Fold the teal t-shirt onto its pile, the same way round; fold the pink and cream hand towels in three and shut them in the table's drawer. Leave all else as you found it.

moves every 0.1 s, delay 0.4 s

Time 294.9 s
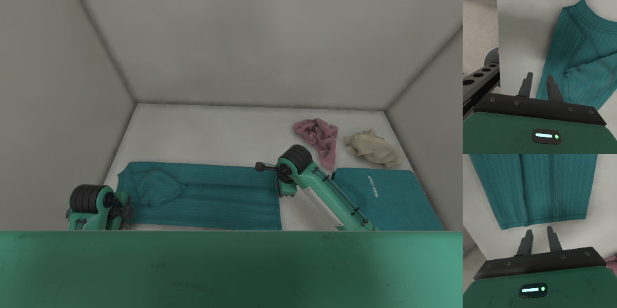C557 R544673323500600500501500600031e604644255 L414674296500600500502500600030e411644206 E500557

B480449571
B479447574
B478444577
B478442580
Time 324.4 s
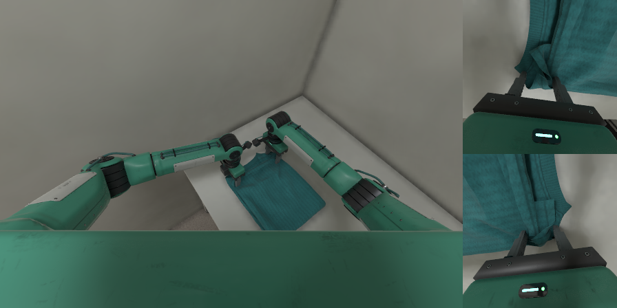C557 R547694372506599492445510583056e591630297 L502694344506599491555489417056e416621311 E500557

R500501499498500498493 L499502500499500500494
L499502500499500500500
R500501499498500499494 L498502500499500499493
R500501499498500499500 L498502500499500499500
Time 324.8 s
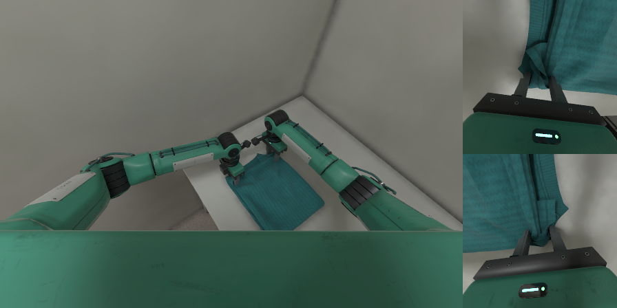C557 R547694372508599488445515582041e589629299 L502694344509599487554484417040e416621311 E500557

R500501499498500499494 L498503500499499499494
hold
R500501499499500498492 L498503500499500500492
R501501499498500498500 L498503500498500500500
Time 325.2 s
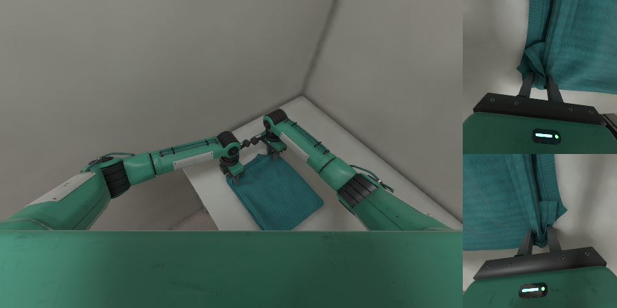C557 R547694372510598485446518582029e588628300 L502694344510598484554481418029e415621311 E500557

R500501499498500499493 L498503499499500499491
R500501499498500499500 L498503499499500499491
hold
hold
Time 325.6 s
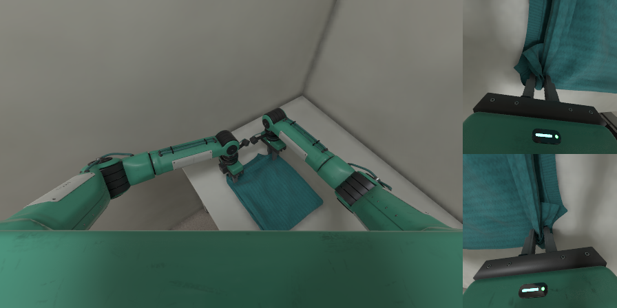C557 R547694372512598483446520582018e586628301 L502694345512598482554479418019e415621311 E500557

hold
R500502499500500500493 L499503498500500500490
R500502499500500500493
R500502499500500500495 L498505499
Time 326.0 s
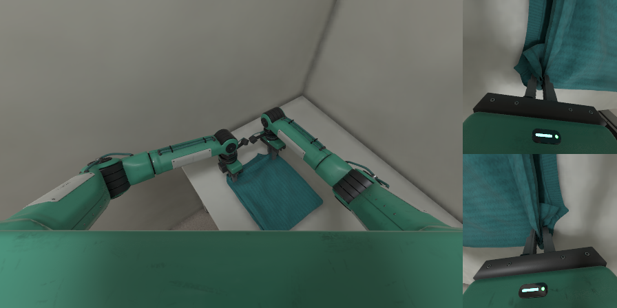C557 R547694372513597480446524581014e585627302 L502694345514597480553476419013e415621310 E500557

R500502499500500500495 L498505499500500501500
R500502499500501500495 L498504499
hold
hold
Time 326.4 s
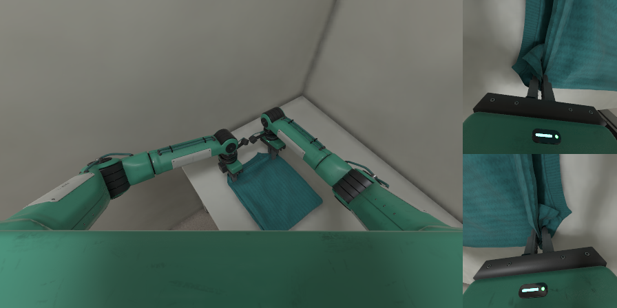C557 R547694372513597480446524581009e585627303 L502693345514597480553476419007e415621310 E500557

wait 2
R500500499 L498502499
R500493499e497493499 L498496499e502491501
R500484499e497484499 L498487499e502482501
R500476499e499477501 L499478499e501477501
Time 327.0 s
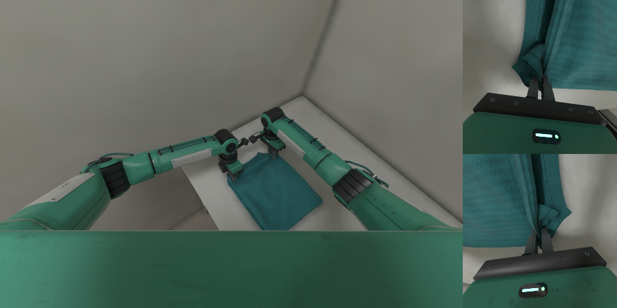C557 R547694372513597480447524581009e585627303 L502693345514597480553476419007e415621310 E500557

R500474498e500477502 L499474498e501478501
R500475499e499478502 L499475499e501478501
R500480499e497479502 L500481499e502480501
R500488500e495482502 L500488499e504483500
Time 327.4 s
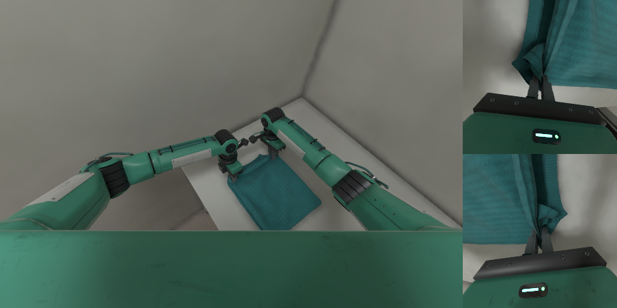C557 R547694371513597480447524581009e585629301 L502694344513597480554476419007e415622310 E500557

hold
hold
hold
R500498499
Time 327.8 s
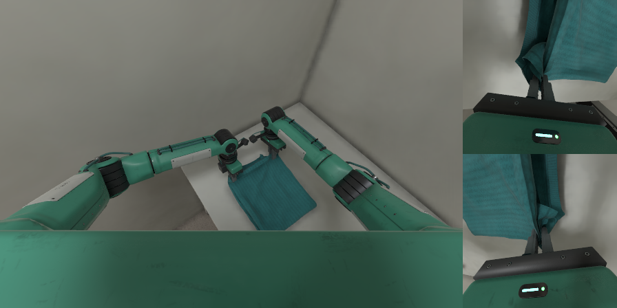C557 R547693372513597480447524581009e585628302 L502694344513597480554476419007e415622310 E500557

hold
hold
hold
hold
Le504506495
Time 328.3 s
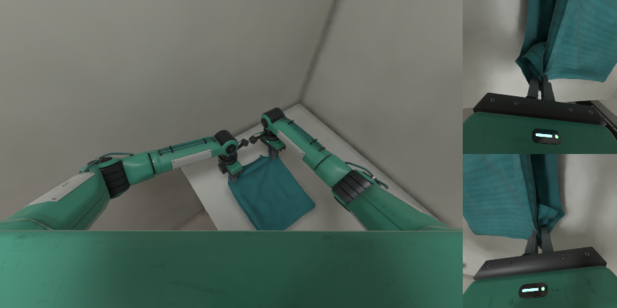C557 R547695371513597480447524581009e585627301 L502695344513597480554476419007e415621310 E500557

L500499499e508517485
Le512525476
Le516527473
Le519525473
Le521524474
Le523521475
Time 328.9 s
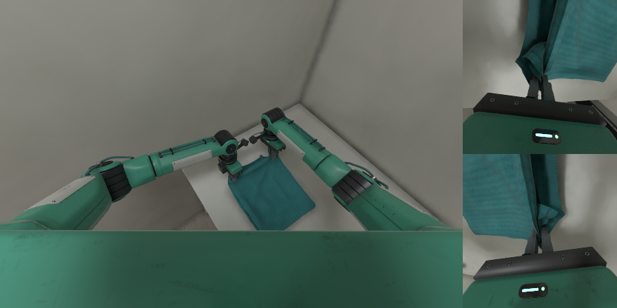C557 R547695371513597480447524581009e585627301 L502695344513597480553476419007e416625307 E500557

Le527519474
Le529516475
Le530514477
Le531512479
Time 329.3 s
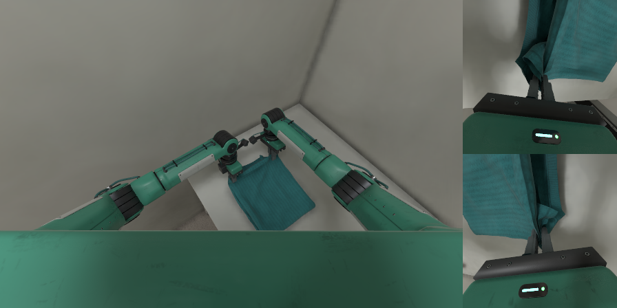C557 R547695372513597480447524581009e585628302 L502695344513597480553476419007e423636295 E500557

Le524507485
hold
hold
hold
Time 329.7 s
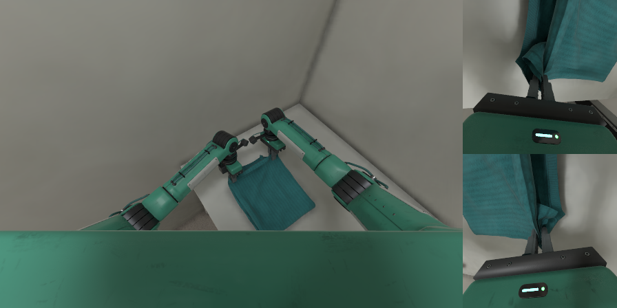C557 R547695372513597480447524581009e585627302 L502695344514597480554476419007e435644283 E500557

hold
hold
hold
hold
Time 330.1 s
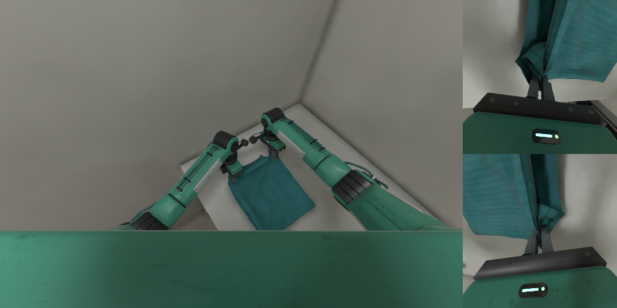C557 R547695372513597480447524581009e584627302 L502695344513597480554476419007e440646279 E500557

R500494499e498494502 L499495499e502494502
R500486499e498486502 L499487499e502487502
R499479499e498480502 L500479499e501480502
R499476498e498478502 L500476498e501478503
R499476498e498478502 L499477499e501478503
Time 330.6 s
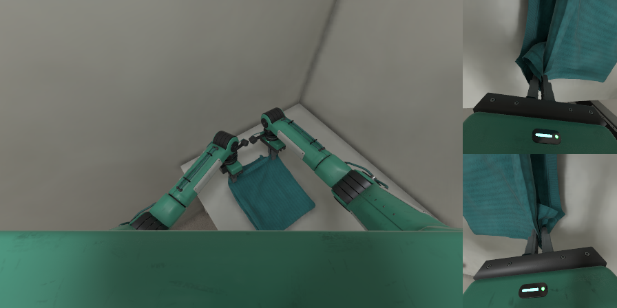C557 R547695372513597480447524581009e584628302 L502695344513597480554476419007e440646279 E500557

R500481499e497479502 L499482499e501478502
R500490500e496486502 L499490499e501486502
hold
hold
